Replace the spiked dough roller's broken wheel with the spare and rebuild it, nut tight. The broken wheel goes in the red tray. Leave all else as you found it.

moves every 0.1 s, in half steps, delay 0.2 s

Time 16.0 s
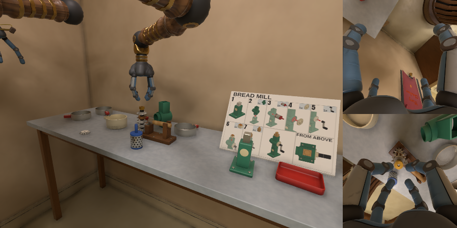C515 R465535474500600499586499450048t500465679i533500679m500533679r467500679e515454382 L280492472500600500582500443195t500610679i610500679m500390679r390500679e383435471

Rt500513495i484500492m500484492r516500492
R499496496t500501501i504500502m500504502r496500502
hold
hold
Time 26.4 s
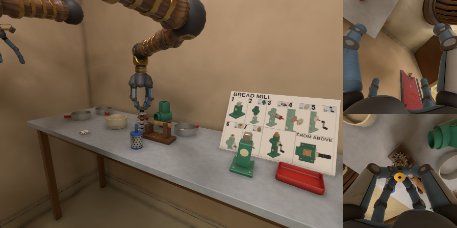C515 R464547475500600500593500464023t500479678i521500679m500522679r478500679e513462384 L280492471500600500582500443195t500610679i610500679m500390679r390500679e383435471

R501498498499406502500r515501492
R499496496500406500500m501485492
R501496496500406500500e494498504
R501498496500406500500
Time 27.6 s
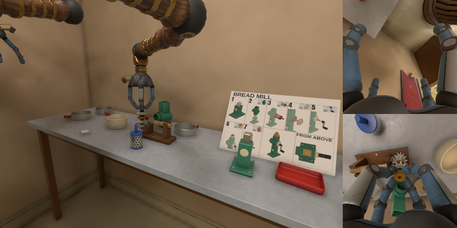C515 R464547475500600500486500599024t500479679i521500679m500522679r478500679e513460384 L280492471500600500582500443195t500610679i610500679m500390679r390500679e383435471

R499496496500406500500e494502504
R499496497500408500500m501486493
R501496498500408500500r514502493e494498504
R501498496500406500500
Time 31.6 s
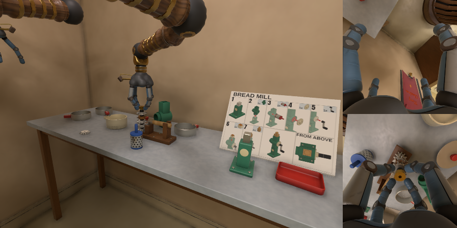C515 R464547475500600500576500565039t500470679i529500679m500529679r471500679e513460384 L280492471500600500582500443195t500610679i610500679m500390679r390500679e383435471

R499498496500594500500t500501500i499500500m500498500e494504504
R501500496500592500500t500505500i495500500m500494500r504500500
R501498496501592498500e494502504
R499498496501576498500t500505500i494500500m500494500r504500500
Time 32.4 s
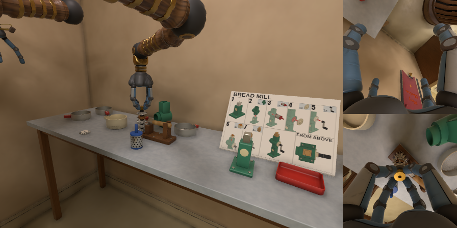C515 R464547475500600500586500449027t500476679i523500679m501523680r475500679e513462384 L280492471500600500582500443195t500610679i610500679m500390679r390500679e383435471

R501500498500480500500t500506497i491500495m500490495r507500496
R501498498500444500500t500510495i485500493m500484492r512500493e494498504
R501498496500416500500i487499494m501486493r511500494
R499498496500406500500i487499493m501485492r512501494e494498504
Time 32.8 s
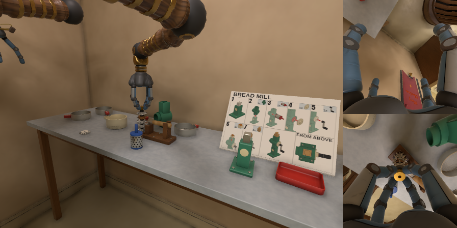C515 R464547475500600500589500454025t500477679i522500679m500522680r477500679e513462384 L280492471500600500582500443195t500610679i610500679m500390679r390500679e383435471

R501496496500406500500t500511494i485499492m501483491r514501492
R501496496500406500500r514501493e494498506
R501498496500406500500
R501496498500406500500e494500504
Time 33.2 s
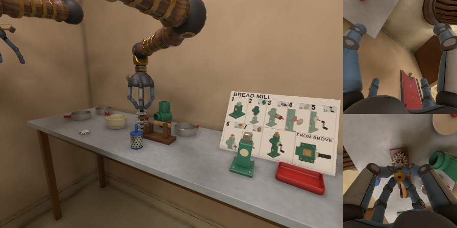C515 R464547475500600500598500520024t500478679i521500679m500521679r478500678e513461384 L280492471500600500582500443195t500610679i610500679m500390679r390500679e383435471

R501496498499408502500
R499496497500408500500e495504503
R499498496500406500500e494498504
R501498496500406500500
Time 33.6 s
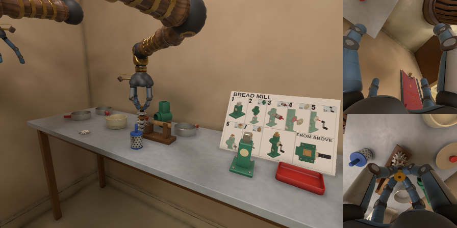C515 R464547475500600500560500580023t500478679i521500679m500521679r478500678e513461384 L280492471500600500582500443195t500610679i610500679m500390679r390500679e383435471

R501496498500406500500m502483492e494500504
R501496498500406500500
R501496498500406500500e495504503
R499498496500406500500
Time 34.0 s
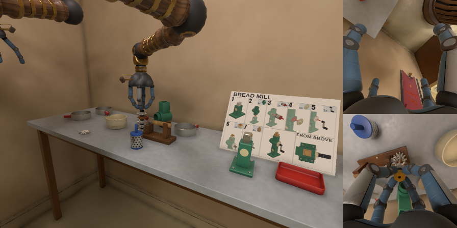C515 R464547475500600500492500600023t500478679i521500679m500521679r478500678e513460384 L280492471500600500582500443195t500610679i610500679m500390679r390500679e383435471

R499498496500408500500e494498504
R499496496500408500500
R501496498500406500500e494502504
R501498498500406500500
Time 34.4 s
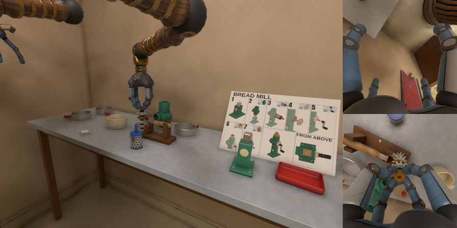C515 R464547475500600500428500569023t500478679i521500679m500521680r478500678e513460384 L280492471500600500582500443195t500610679i610500679m500390679r390500679e383435471

R501496498500406500500e491500508
R501496496500406500500
R501498496501406498500i485498493m503484491r514502493e494500504
R499498496501406498500
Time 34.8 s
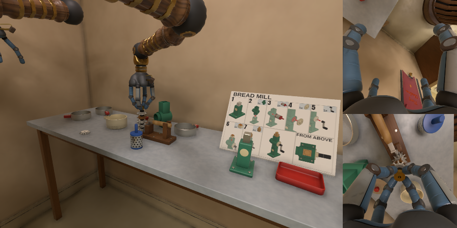C515 R464547475500600499400500504023t500478679i521500679m500521680r478500678e513460384 L280492471500600500582500443195t500610679i610500679m500390679r390500679e383435471

R499496497500406500500e495502503
R501496498499408502500
R501498496502408501500e497500503
R499498496502406501500t500509495i487500493m501486492r511501494
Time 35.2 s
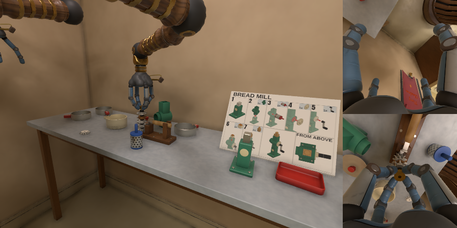C515 R464547475500600499423500436023t500478679i522499679m501521680r478501678e513459384 L280492471500600500582500443195t500610679i610500679m500390679r390500679e383435471

R501496496500406500500t500504498i494500497m500494497r505500498e494502504
R501498496500406500500t500499500i501500500m500501500r499500500
R501498498502450501500t500499500r499500500
R501498498502526501500t500498500i502499500m501502500r498500500e497500503
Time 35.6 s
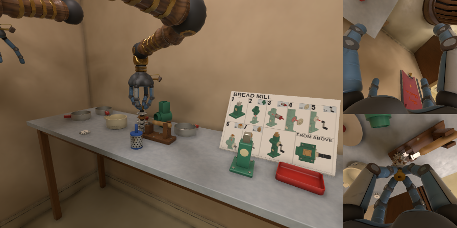C515 R464547475500600499484499401024t500478679i522500679m501521679r478500678e513459384 L280492471500600500582500443195t500610679i610500679m500390679r390500679e383435471

R501498496500578500500t500498500i502500500m501502500r498500500
R499498496500594500500t500496500i505500500m500505500r496500500e494502504
R499498497500594500500t500495499i506501499m499506499r494500499
R501498498500594500500t500496500r496500500e495506503
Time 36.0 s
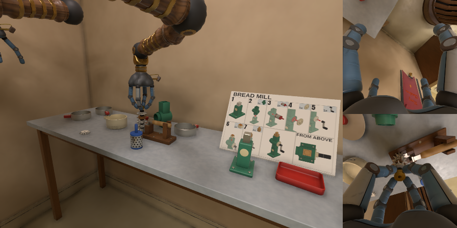C515 R464547475500600500478500402029t500475679i524499680m502524680r475501679e513459384 L280492471500600500582500443195t500610679i610500679m500390679r390500679e383435471

R501500496500594500500t500498500
R501498496500594500500i501500500m499501500e494498504
R499498496500594500500
R501496498500592500500
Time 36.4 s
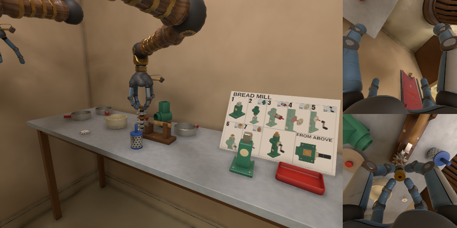C515 R464547475500600500424500435039t500471679i529500679m501529679r471500678e513460384 L280492471500600500582500443195t500610679i610500679m500390679r390500679e383435471

R501498496500592500500e494506506
R501498498500594500500
R499498497500594500500e494502504
R499498496500594500500
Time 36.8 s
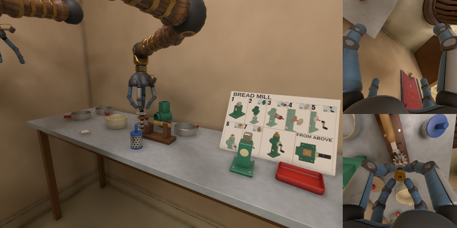C515 R464547475500600500401500510040t500470679i530500679m500530679r470500679e513459384 L280492471500600500582500443195t500610679i610500679m500390679r390500679e383435471

R501496496501592498500
R501498496500592500500e494504504
R501498496500594500500
R501498498500594500500e495504503
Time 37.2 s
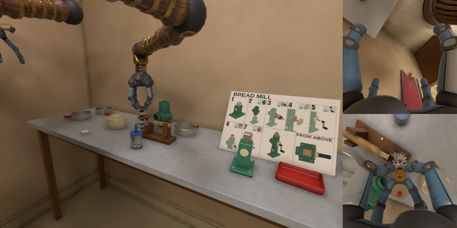C515 R464547475500600500426500568040t500470679i530500679m500530679r471500679e513460384 L280492471500600500582500443195t500610679i610500679m500390679r390500679e383435471

R499500497502592501500
R501498496500592500500e494504504
R501498496500594500500
R501498496500594500500e494500506
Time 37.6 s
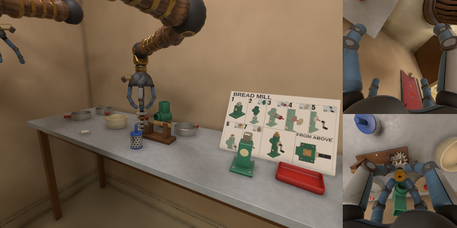C515 R464547475500600500498500600040t500470679i530500679m500530679r471500679e513460384 L280492471500600500582500443195t500610679i610500679m500390679r390500679e383435471

R499500496500594500500
R501496498502594501500
R501496496502592501500e497506503
R501498496500592500500
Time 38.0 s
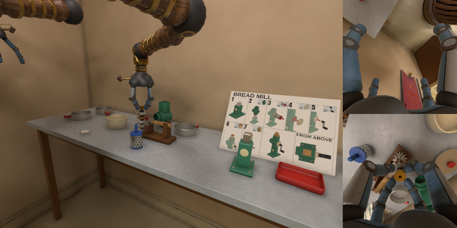C515 R464547475500600499558500581040t500470679i530500679m500530679r471500679e513460384 L280492471500600500582500443195t500610679i610500679m500390679r390500679e383435471

R499498496500594500500e494504504
R499500496500594500500t500502500i498500500m500498500r502500500
R501498498500592500500t500505500i495500500m500495500r505500500e494502504
R501500496500592500500t500505500m500495500
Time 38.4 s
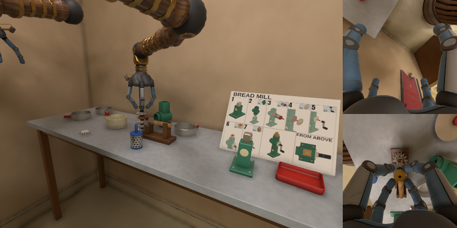C515 R464547475500600500599500513040t500470679i530500679m500530679r471500679e513461384 L280492471500600500582500443195t500610679i610500679m500390679r390500679e383435471

R501498496501568498500t500505500i495500500m500495500r505500500
R499498496500530500500t500505500i495500500m500494500r505500500
Rt500503500i495500500m500494500r505500500
Rt500499500i498500500m500497500r505500500
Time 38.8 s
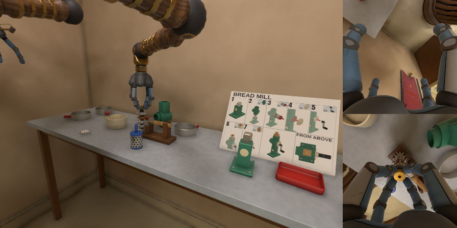C515 R464547475500600500587500451030t500475679i525500679m500525679r475500679e513461384 L280492471500600500582500443195t500610679i610500679m500390679r390500679e383435471

Rt500504498i496500498m500495497r503500498
R501500498500474500500t500508496i490500495m500490494r509500495e494494504
R501498498502436501500t500512494i485500492m500485492r513500492
R501498496500412500500i485500492m501485492r515500492
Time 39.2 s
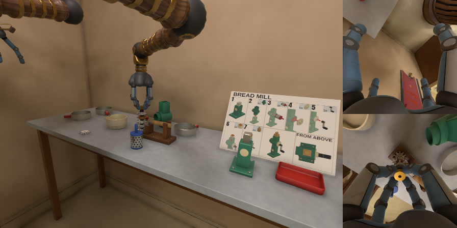C515 R464546475500600499586500449027t500476679i523500680m500522680r478500680e513462384 L280492471500600500582500443195t500610679i610500679m500390679r390500679e383435471

R501498496500406500500i485499492e494498504
R501496496500406500500
R501496496500408500500i486499493r514501493
R499496497500408500500e495502503
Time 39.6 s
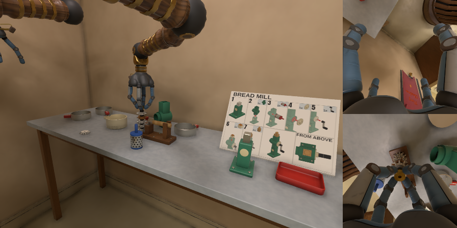C515 R464547475500600500600500506024t500478679i522501679m499521679r478500678e513461384 L280492471500600500582500443195t500610679i610500679m500390679r390500679e383435471

R501496498500406500500
R501496498500406500500e494496504
R499498496500406500500
R499496496500406500500e494500504
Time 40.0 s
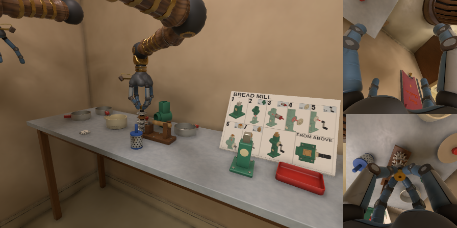C515 R464547475500600500571500571024t500478679i522500679m499521679r478500678e513461384 L280492471500600500582500443195t500610679i610500679m500390679r390500679e383435471

R501496498500406500500
R501498498500406500500i486498492m502485492e495504503
R499498496500406500500
R501496496500408500500e494500506
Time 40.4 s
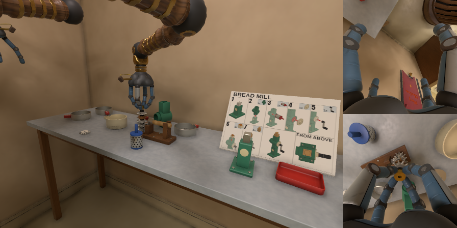C515 R464546475500600500515500599024t500478679i522500679m499521679r478500678e513460384 L280492471500600500582500443195t500610679i610500679m500390679r390500679e383435471

R501496496500408500500
R501496498500406500500e494498504
R499496497500406500500
R499496496500406500500e494502504
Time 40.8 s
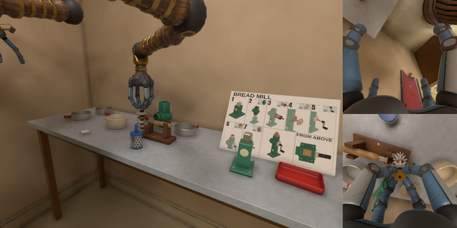C515 R464547475500600500439500579024t500478679i522500678m500521679r479500678e513460384 L280492471500600500582500443195t500610679i610500679m500390679r390500679e383435471

R499498496500406500500
R501496498500406500500e494500504
R501496496500406500500
R501496496500406500500e494498504
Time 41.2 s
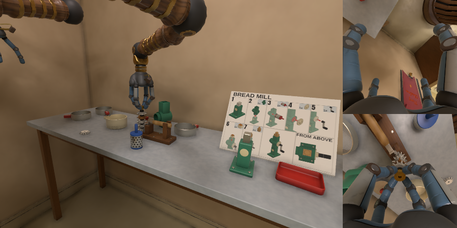C515 R464547475500600500402500518024t500478679i522500678m500521679r479500678e513460384 L280492471500600500582500443195t500610679i610500679m500390679r390500679e383435471

R501498496500408500500
R501496498500408500500
R499498496500406500500e494502504
R501496498500406500500
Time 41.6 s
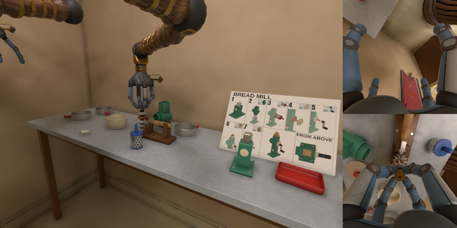C515 R464546475500600500410500456024t500478679i522500678m500521679r479500678e513459384 L280492471500600500582500443195t500610679i610500679m500390679r390500679e383434471

R501496498500406500500t500508497i489498495m501489495r511501495e494500504
R499498496500406500500t500503499i496499498m500496498r504500498
R501496496500408500500t500499500i501500500m500501500r499500500e494502504
R501496496502464501500i501500500m500501500r499500500
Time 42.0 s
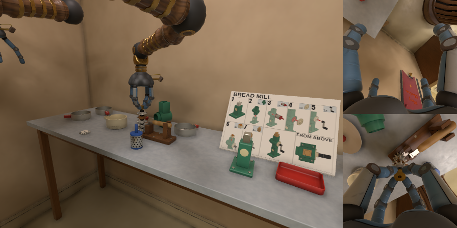C515 R464547475500600499470500405024t500478679i522500678m500521679r479500678e513459384 L280492471500600500582500443195t500610679i610500679m500390679r390500679e383435471

R501498496502542501500t500498499i502500499m500502499r498500499
R499498496500584500500t500498499i502500499m500502499r498500499e494504504
R501498498500594500500t500495500i505500500m500506500r495500500
R501498498500594500500t500495500r495500500e494502504
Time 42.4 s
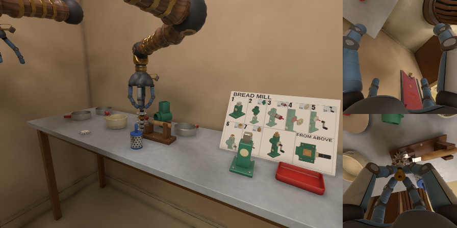C515 R464546475500600500500500400027t500476679i524500679m500523679r477500679e513459384 L280492471500600500582500443195t500610679i610500679m500390679r390500679e383435471

R499500496500594500500
R499498496500594500500t500499500e494502504
R501498496500594500500
R501498498500594500500e495506503
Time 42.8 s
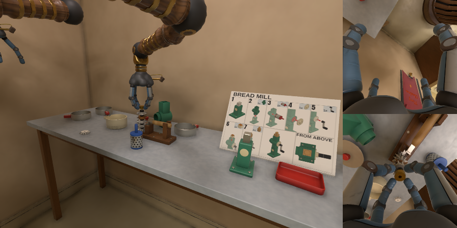C515 R464546475500600500428500431039t500471679i529500679m500529679r472500678e513459384 L280492471500600500582500443195t500610679i610500679m500390679r390500679e383435471

R501500498500592500500
R501496498500592500500e494502504
R499498496500594500500
R501498496500594500500e494502506
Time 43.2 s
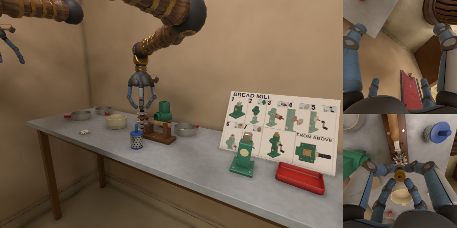C515 R464546475500600500401500487039t500471679i529500679m500529679r471500678e513460384 L280492471500600500582500443195t500610679i610500679m500390679r390500679e383435471

R501498496500594500500
R501496498500592500500e494502504
R499498497500592500500
R499498497500594500500e495506503
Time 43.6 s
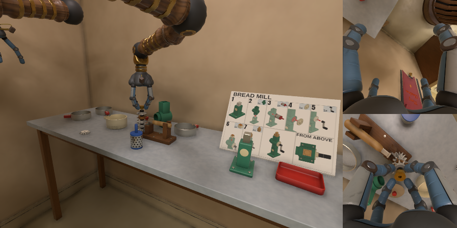C515 R464546475500600500423500563039t500471679i529500679m500529679r471500678e513459384 L280492471500600500582500443195t500610679i610500679m500390679r390500679e383435471

R501500496500594500500
R501498496501594498500e494500504
R501498496500594500500
R501496498502592501500e497506501
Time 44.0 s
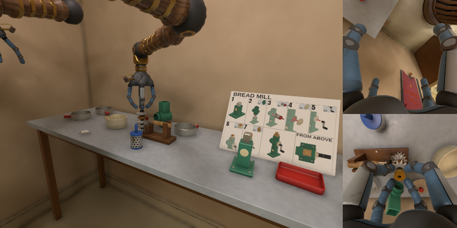C515 R464546475500600500484500599039t500471679i529500679m500529679r471500678e513460384 L280492471500600500582500443195t500610679i610500679m500390679r390500679e383435471

R501498496500592500500
R499498496500594500500e494500504
R499500496500594500500
R501498496500592500500e494506504
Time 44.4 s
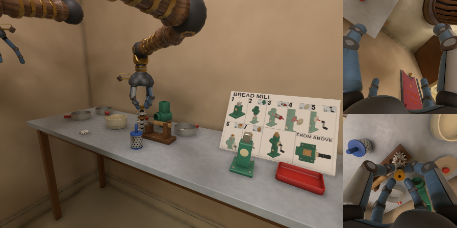C515 R464546475500600500553500585039t500471679i529500679m500529679r471500678e513460384 L280492471500600500582500443195t500610679i610500679m500390679r390500679e383435471

R501498496500592500500
R501498496503594499500e497500503
R501500496502594501500t500503500i497500500m500496500r502500501
R501496498500594500500t500505500i495500500m500494500r504500501e495508503
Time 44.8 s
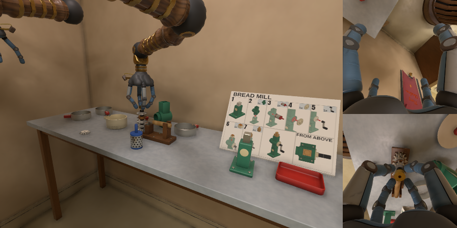C515 R464546475500600499596500528039t500471679i529500679m500529679r471500678e513460384 L280492471500600500582500443195t500610679i610500679m500390679r390500679e383434471

R499496497500590500500t500505500e491504508
R499498496500560500500t500505500i495500500m500494500r506500500
R501500496500522500500t500505500i495500500m500494500r506500500
Rt500505500i495500500m500499499r506500499
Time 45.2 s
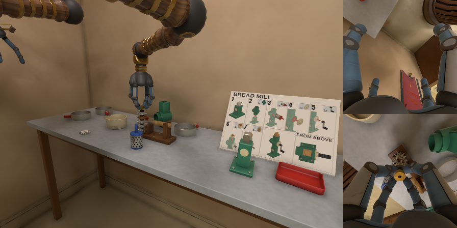C515 R464546475500600500594500466032t500474679i526500679m500526679r473500679e513460384 L280492471500600500582500443195t500610679i610500679m500390679r390500679e383435471

Rt500501499i498500499m500496498r503500499
Rt500505497i493500496m500490495r508500496
R501500496500468500500t500508494i487500492m500484492r513500492
R501498496500428500500t500511494i485500491m500483491r516500491e494502504
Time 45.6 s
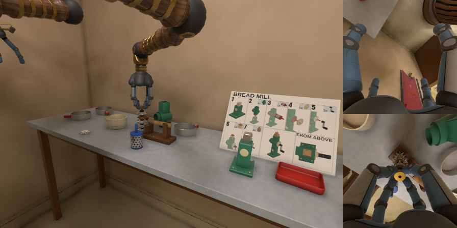C515 R464546475500600500586500449026t500477679i523500680m500523680r477500680e513461384 L280492471500600500582500443195t500610679i610500679m500390679r390500679e383435471

R499498497502410501500t500510495i486500493m500484492
R499496497502406501500r515501492e497498503
R501496496500406500500
R501496496500406500500m501485492e494498504
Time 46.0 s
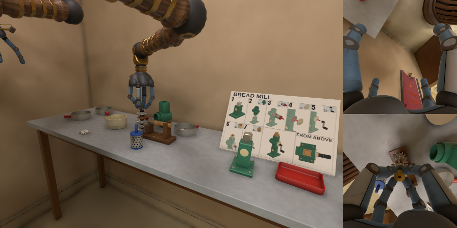C515 R464546475500600500600500500024t500478678i521500678m499522679r478500679e513461384 L280492471500600500582500443195t500610679i610500679m500390679r390500679e383435471

R501496498500406500500
R501496498500406500500e494498504
R499498496500408500500
R499496496500408500500e494502504
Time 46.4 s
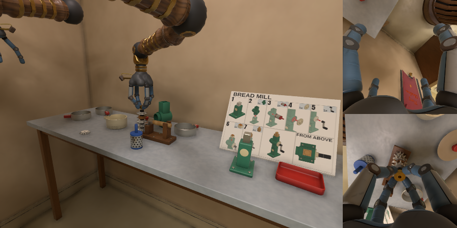C515 R464546475500600500574500567024t500478678i521500678m500522679r478499679e513460384 L280492471500600500582500443195t500610679i610500679m500390679r390500679e383434471

R501496498500406500500
R501498498500406500500e491504508
R499498496500406500500i487498493m502485492r515502492
R501496496500406500500e494498506
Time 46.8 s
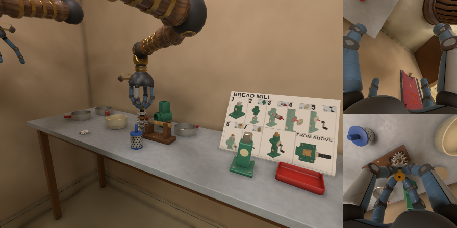C515 R464546475500600500512500599024t500478678i521500678m500522679r478499679e513460384 L280492471500600500582500443195t500610679i610500679m500390679r390500679e383435471

R501496496500406500500
R501496498500406500500e491500508
R499496497500406500500
R499496497500408500500e495502503
